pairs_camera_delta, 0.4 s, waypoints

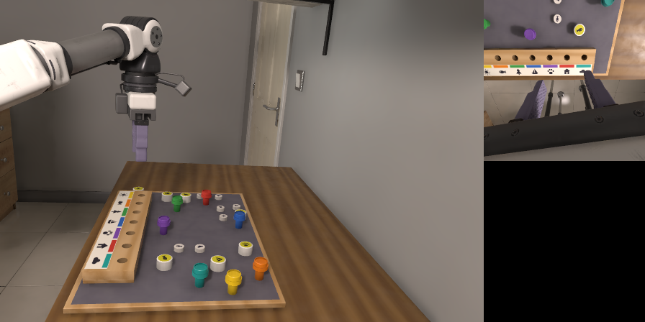R -209 -21 744, -9 96 28, 36 30 -88, 59. Base. Camera 459, 9 -96 -28

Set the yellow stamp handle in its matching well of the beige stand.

position x=+109 y=+95 z=-31 rotation rx=-0.8 ry=+5.6 rz=+0.8 grip=-14 | base forward=+0 left=+0 turn_left=+0.0
